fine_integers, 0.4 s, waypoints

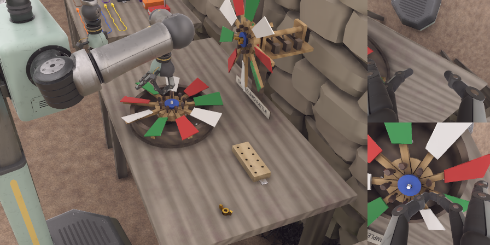R 505 32 125, -4 5 -100, -66 75 7, 0, tips 0 -6 144, 23 95 135, 0 6 145, -23 98 133. L 363 323 141, 0 -7 -100, -24 97 -6, 65, tips 0 42 145, 23 -103 129, 0 -41 146, -23 -102 129. Base. Camera -104 -1148 1049, 40 66 -63, 86 -51 1
50518,3227,12476,11031,-29202,-995,0,0,-606,14362,2303,9546,13529,0,589,14546,-2303,9780,13314,36341,32290,14081,3812,-31132,1023,6521,0,4219,14476,2303,-10284,12900,0,-4071,14647,-2303,-10231,12919,0,0,0

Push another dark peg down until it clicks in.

48815,2170,11643,11032,-29210,-1002,0,0,1029,13553,2303,9498,13495,0,-1903,13152,-2303,9008,13830,36188,32205,14175,3807,-31154,992,6560,0,4175,14474,2303,-10278,12908,0,-4105,14649,-2303,-10197,12966,-29,-4,-5
